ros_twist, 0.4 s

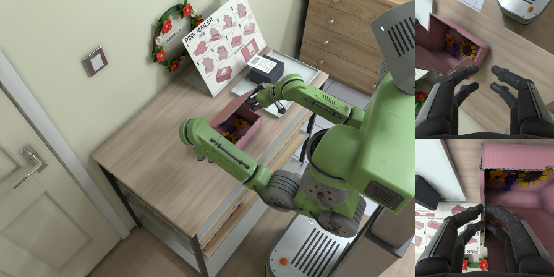R 528 -111 145, 68 0 -73, -4 100 -4, 0, tips 18 -7 146, 18 6 147, -18 6 146, -18 -7 146. L 499 176 177, 15 -35 -93, -43 82 -38, 22, tips 19 19 147, 18 -19 147, -18 -19 146, -18 19 146. Base. Camera -13 676 1265, 41 -40 -82, -77 -64 -8

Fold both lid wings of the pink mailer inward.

right_twist: {linear: {x: -0.001, y: 0.002, z: 0.001}, angular: {x: 0.00, y: 0.00, z: 0.00}}
right_gripper: {position: 0.000}
right_thumb: {thumb_x: 0.000, thumb_y: 0.000, thumb_z: 0.000}
right_index: {index_x: 0.000, index_y: 0.000, index_z: 0.000}
right_middle: {middle_x: 0.000, middle_y: 0.000, middle_z: 0.000}
right_ring: {ring_x: 0.000, ring_y: 0.000, ring_z: 0.000}
left_twist: {linear: {x: 0.053, y: -0.028, z: -0.017}, angular: {x: -1.54, y: 0.64, z: 0.37}}
left_gripper: {position: 0.022}
left_thumb: {thumb_x: 0.000, thumb_y: 0.000, thumb_z: 0.000}
left_index: {index_x: 0.000, index_y: 0.000, index_z: 0.000}
left_middle: {middle_x: 0.000, middle_y: 0.000, middle_z: 0.000}
left_ring: {ring_x: 0.000, ring_y: 0.000, ring_z: 0.000}
cmd_vel: {linear: {x: 0.000, y: 0.000}, angular: {z: 0.000}}
